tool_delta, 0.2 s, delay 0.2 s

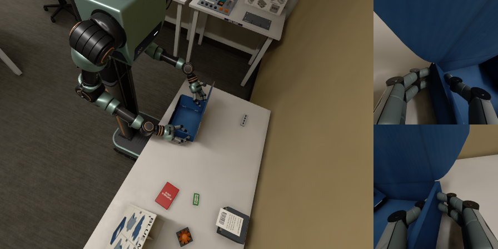R 127 899 439, 94 33 4, -2 17 -99, 6, tips 0 -13 143, 12 10 145, -12 11 145. L 222 897 674, 45 65 -61, -60 -29 -75, 24, tips 0 24 144, 12 -19 145, -12 -17 145. Base. Camera 1753, 12 86 49, 99 -14 0

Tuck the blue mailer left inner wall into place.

R494497502495504503494t500517492i500489495m500487494 L505495509500499503477t500486497i500507499m500508499 B500500500
